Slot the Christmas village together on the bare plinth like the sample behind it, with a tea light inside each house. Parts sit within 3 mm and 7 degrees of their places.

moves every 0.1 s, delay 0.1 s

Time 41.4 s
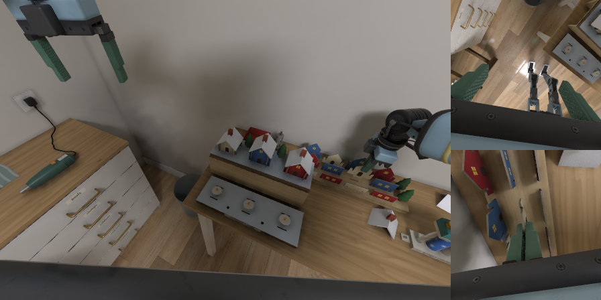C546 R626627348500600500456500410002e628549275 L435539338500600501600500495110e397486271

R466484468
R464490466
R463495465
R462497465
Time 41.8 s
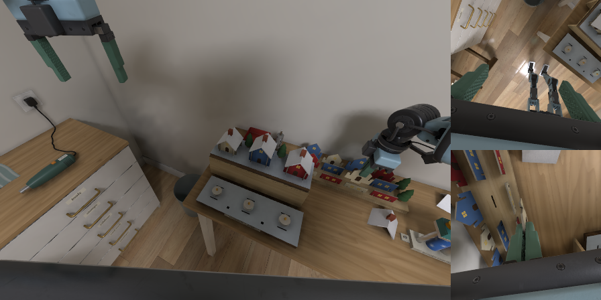C546 R612619334501600500456500410002e635544264 L435539338500600501600500495110e397486271

R461499466
R460500467e503497494
R459501468
R458501470
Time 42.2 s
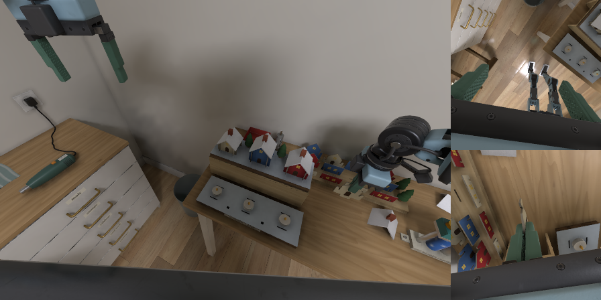C546 R595618320501600500456500410002e638544260 L435539338500600501600500495110e396486271

R457501473
R455500476
R453500480500500501500e486499523
R451500485e480499530
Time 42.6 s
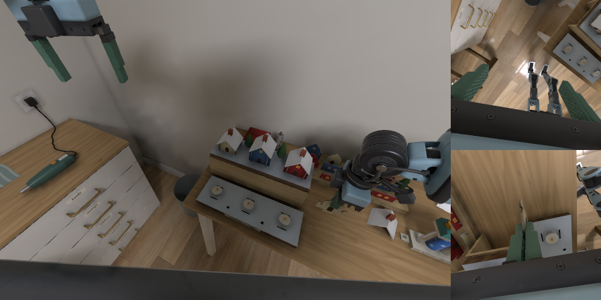C546 R577618308501600499456500410002e636544264 L435539338500600501600500495110e397486271

R450503491e474502535
R451509495e469506537
R459519498
R470529499
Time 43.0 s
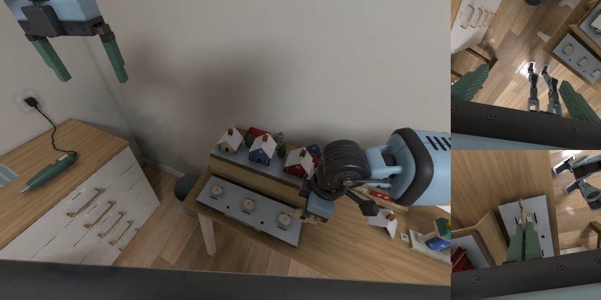C546 R555620303501600500456500410002e625545278 L435539338500600501600500495110e397486271

R484529499
R494522500
R499512500
hold
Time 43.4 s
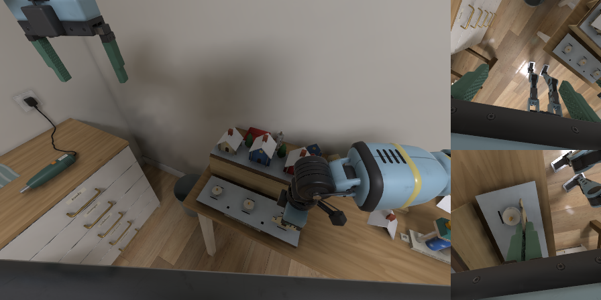C546 R547631303500600500456500410002e617552285 L435539338500600501600500495110e397486271

hold
hold
R501501501500499500500
R502503501
R501504501
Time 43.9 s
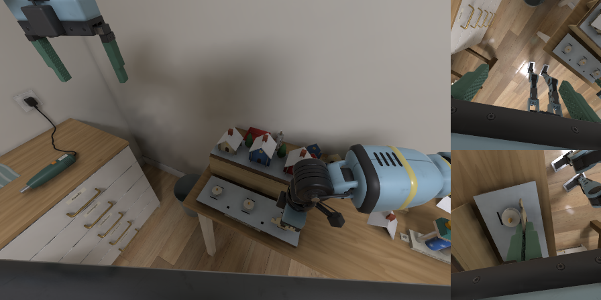C546 R547632303500600500456500410002e617553285 L435539338500600501600500495110e397486271

R500505501
R500506501
R500506500
R500505500
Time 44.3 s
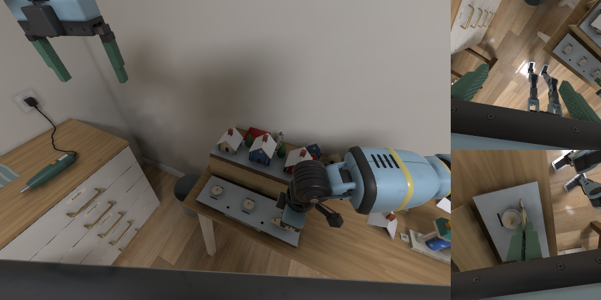C546 R547635303500600500457500410002e617554285 L435539338500600501600500495110e397486271

R500505500
R500500500
hold
hold
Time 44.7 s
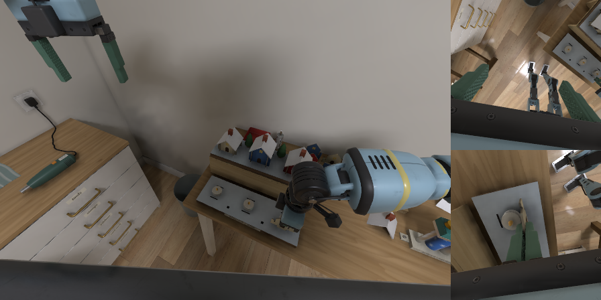C546 R547636303501600500457500410002e617555285 L435539338500600501600500495110e397486271

hold
hold
hold
R501500500
R501501500
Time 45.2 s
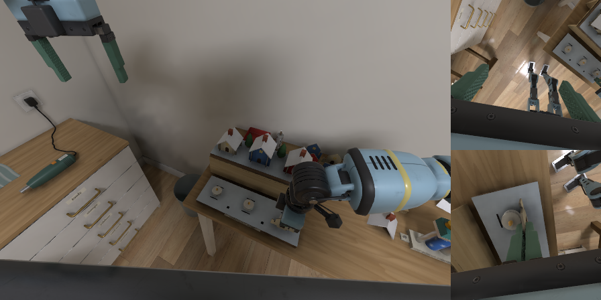C546 R547636303500600500457500410002e617555285 L435539338500600501600500495110e397486271

R502501501
R502501501500500499500
R502501501
hold
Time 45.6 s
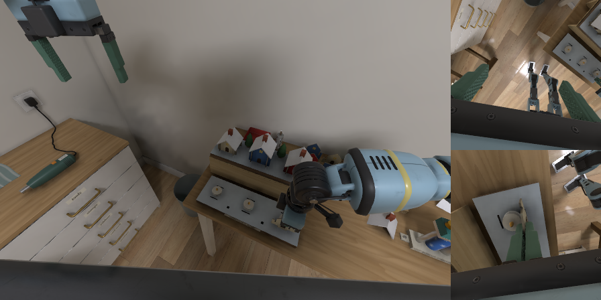C546 R548636303501600499457500410002e617555285 L435539338500600501600500495110e397486271

R502500502500500500500
hold
R501501501
R500503500
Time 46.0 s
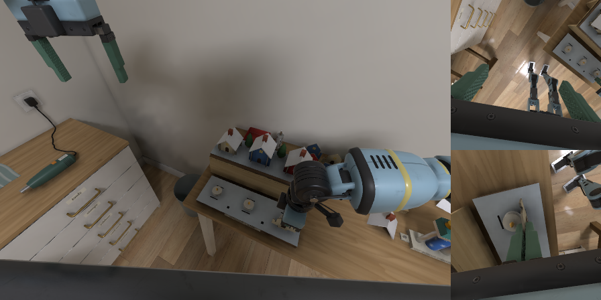C546 R548636304500600499456499410002e617555285 L435539338500600501600500495110e397486271

R499503500
R499504500
R500504500
R500503500
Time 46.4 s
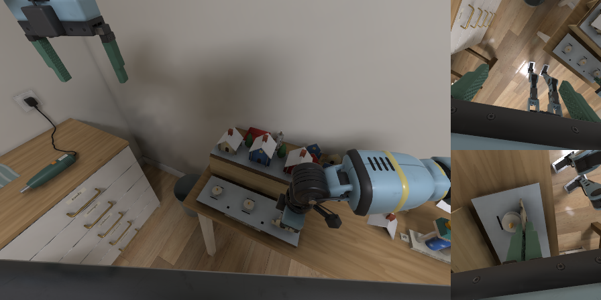C546 R548637304501600499457500410002e617555285 L435539338500600501600500495110e397486271

R500503500
R500503500
R500502500
hold
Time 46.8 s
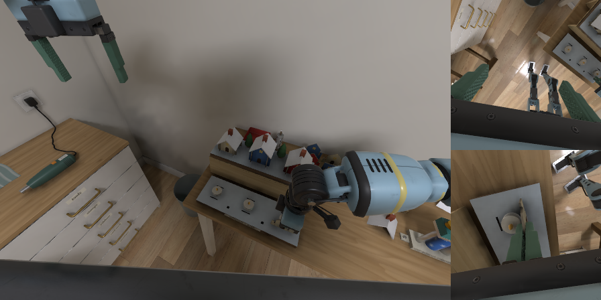C546 R548638304501600499457500410002e617556285 L435539338500600501600500495110e397486271

hold
R500501500500500500518
hold
hold
hold
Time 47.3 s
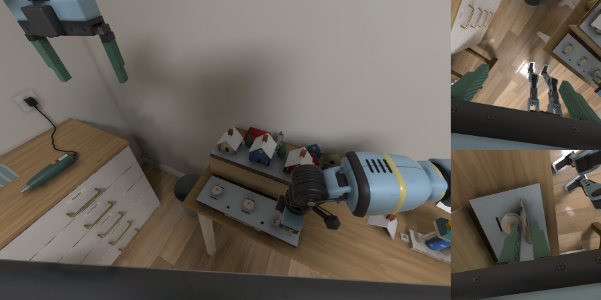C546 R548639304501600499457500410020e617556285 L435539338500600501600500495110e397486271

R500495499
R500487499
R502476502
R506466505
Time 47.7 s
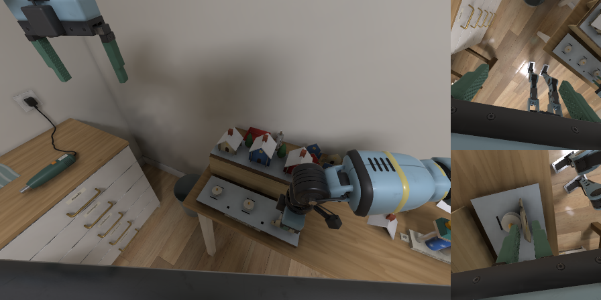C546 R548636303501600499457500410020e617555285 L435539338500600501600500495110e397486271

R514462510500500500504
R524464516
R531468520e517479484
R533470523
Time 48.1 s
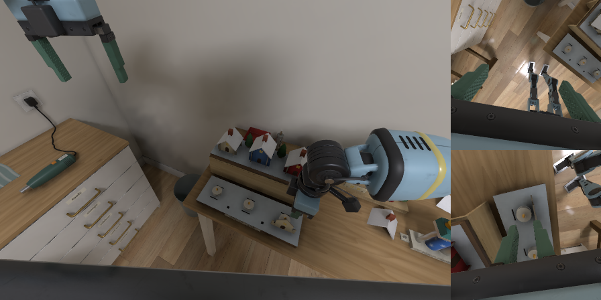C546 R554621308501600499457500410024e623547280 L435539338500600501600500495110e397486271

R534472524500500499500
R535473524
R535476524
R534479524
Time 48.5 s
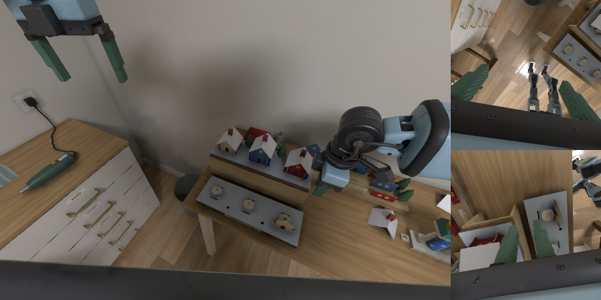C546 R569608317501600499457500410024e629540273 L435539338500600501600500495110e397486271

R529487520
R521496514
R511503508
hold
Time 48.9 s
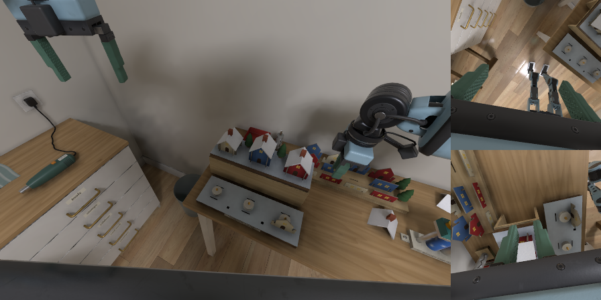C546 R581602326501600499457499410024e631539270 L435539338500600501600500495110e396486271

hold
R500500500
hold
B504501500
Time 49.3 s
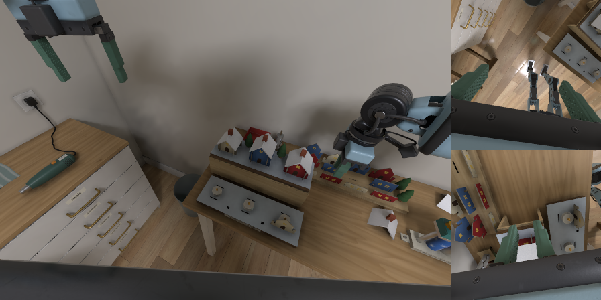C546 R582603327501600499457500410024e632539270 L435539338500600501600500495110e397486271

B517504498
B532508497
R499502505 B541510496
B541510496
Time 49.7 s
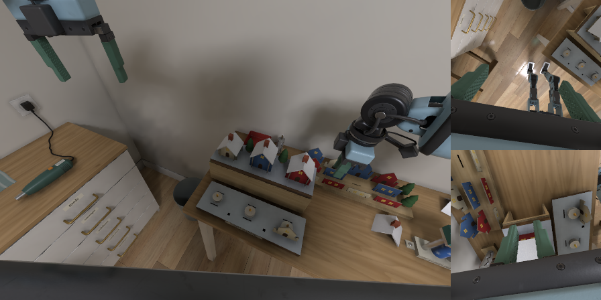C546 R582603327501600500457500410024e632539269 L435539338500600501600500495110e397486269

B532507497
B515503499
hold
hold
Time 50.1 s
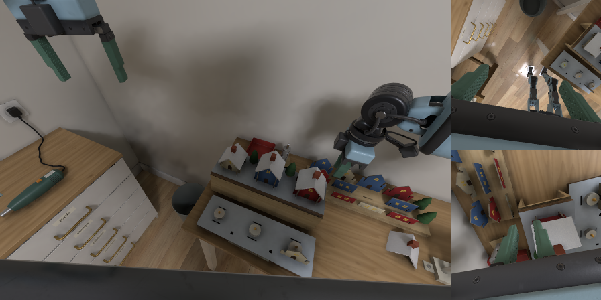C547 R582603326501600499457499410024e632539268 L435539338500600500600500495110e397486270

hold
hold
hold
hold
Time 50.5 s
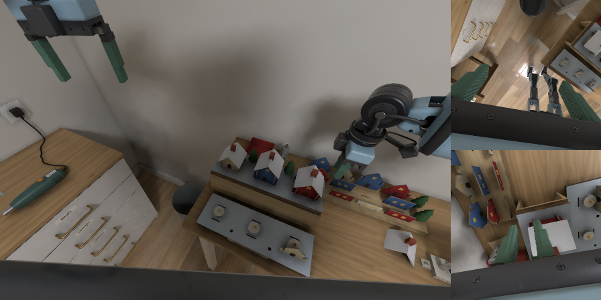C546 R582603327501600499457500410024e632539269 L435539338500600501600500495110e397486271

hold
hold
hold
R506503505
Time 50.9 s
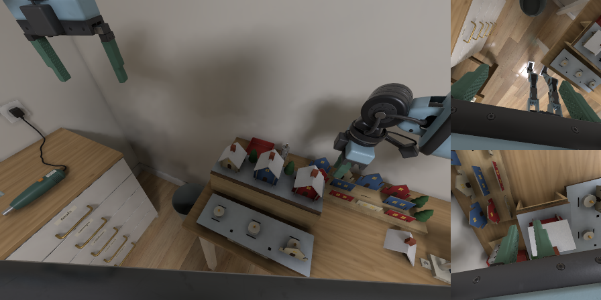C546 R582603327501600499457500410024e632539270 L435539338500600501600500495110e397486271

R513506510
R522510515
R529513520
R534516524
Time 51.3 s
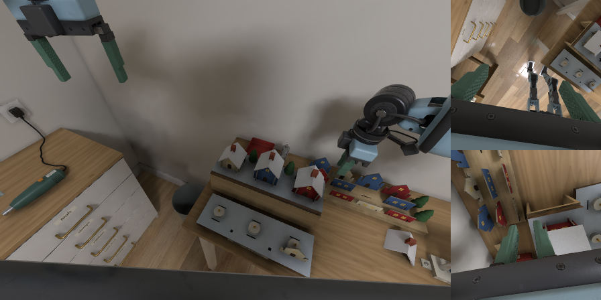C546 R589606332501600499457500410024e632540270 L435539338500600501600500495110e397486271

R536517526
R536518526501500500500
R535518525
R532519524
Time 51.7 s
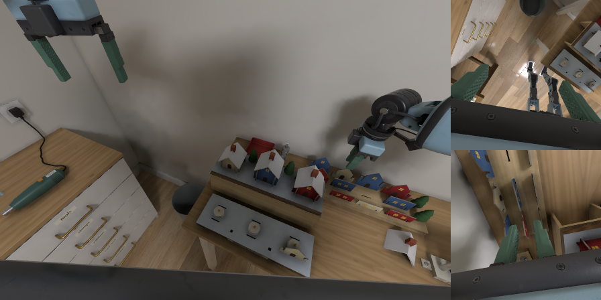C546 R605613343500600499457499410024e630544272 L435539338500600501600500495110e397486271

R529520521
R520518515
R511515509
R504508504
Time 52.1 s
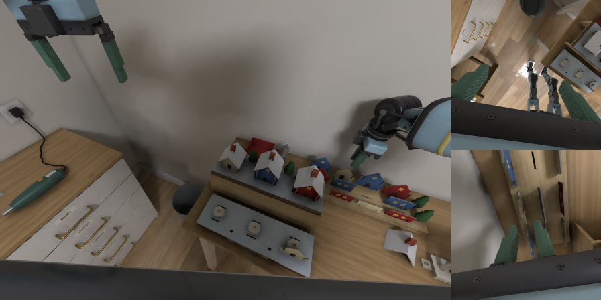C546 R615622350500600499457500410024e626549276 L435539338500600501600500495110e396486271

R501502501
hold
hold
R500509501500500501500
R501519501
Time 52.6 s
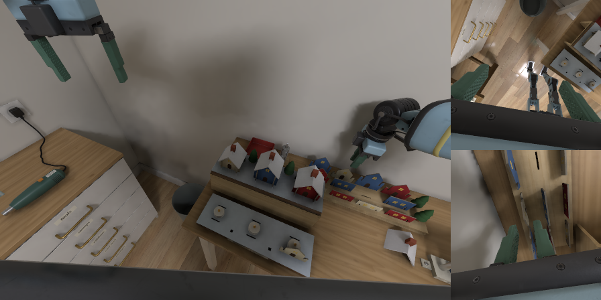C546 R616623351500600500457500410024e626550277 L435539338500600501600500495110e397486271

R501526501
R501526501e493509506
R500525500e493508506
R500520500e495509505
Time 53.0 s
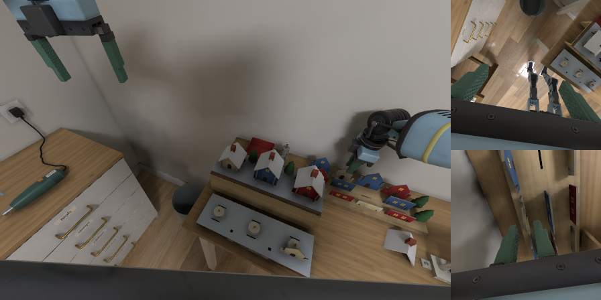C546 R616633352500600500457499410024e623554279 L435539338500600501600500495110e397486271

R499513499
R500503501500499500500
hold
R500500500500500500476
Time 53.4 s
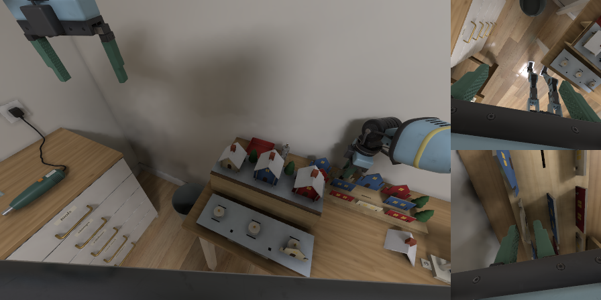C546 R617638352500600500457499410024e622556280 L435539338500600501600500495110e397486271

hold
hold
hold
hold
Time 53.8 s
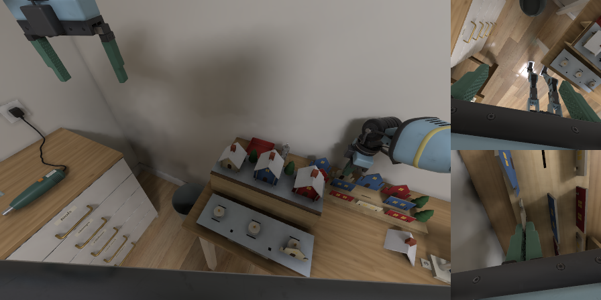C546 R617638352500600500457499410003e622556280 L435539338500600501600500495110e397486271

hold
R500491500
R500479499
R499465498
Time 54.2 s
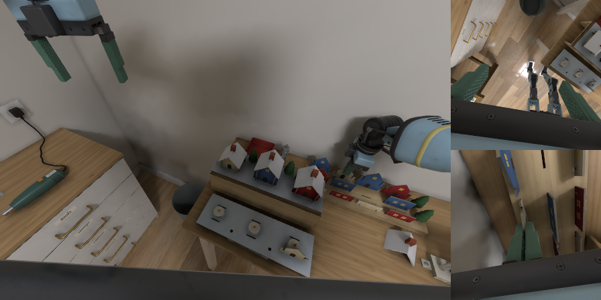C546 R617636351500600500457500410002e622556280 L435539338500600501600500495110e397486271

R499456495
R497451489
R496452481
R493458471
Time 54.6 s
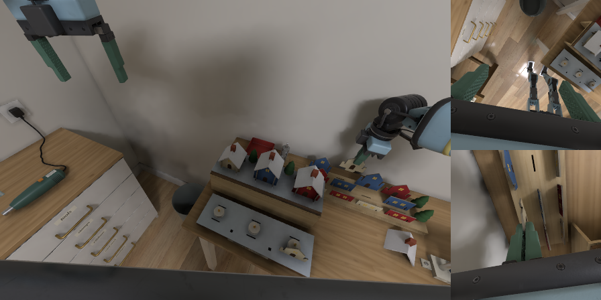C546 R616617348500600500457500410002e628547275 L435539338500600501600500495110e397486271

R491467462
R490477454
R488487450
R485495449e517497464
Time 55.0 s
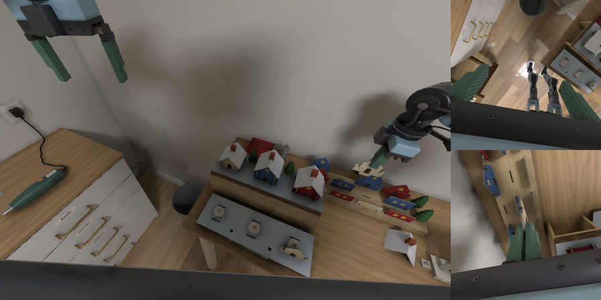C546 R612604331500600500457500410002e637542261 L435539338500600501600500495110e397486271

R481499451
R472501455
R465501460
R458501468
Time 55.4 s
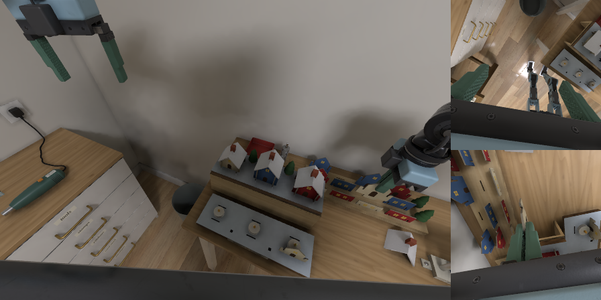C546 R601603310500600500457500410002e643541247 L435539338500600501600500495110e396486271

R452501474
R448501481e491496524
R447502487e487495533
R447508491e483498539
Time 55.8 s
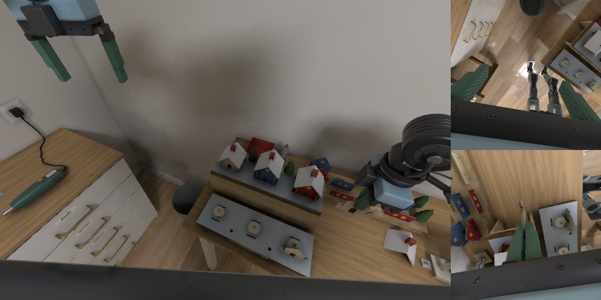C546 R581603301500600500457500410002e642541252 L435539338500600501600500495110e397486271

R451518492e479504541
R459528494500500501500e479510535
R468539494e480517529
R479545496e485522520
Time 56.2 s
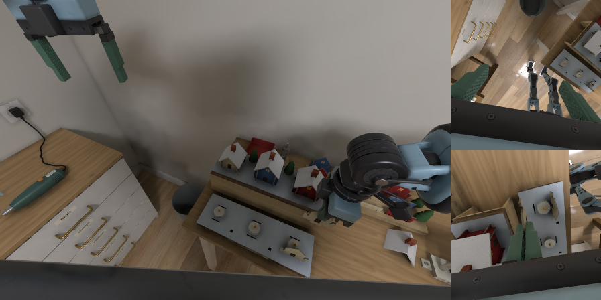C546 R562612297500600500457500410002e633543268 L435539338500600501600500495110e397486271

R487546498e488523514
R494537499e493518507
R498525499
R500512500
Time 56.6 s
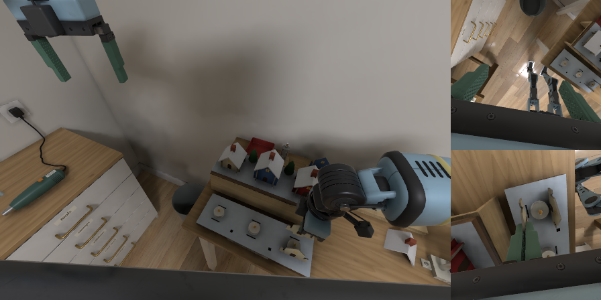C546 R556630296500600500457500410002e627552275 L435539338500600501600500495110e397486271

R500505500
hold
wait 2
R499501500500499500500
R498504500
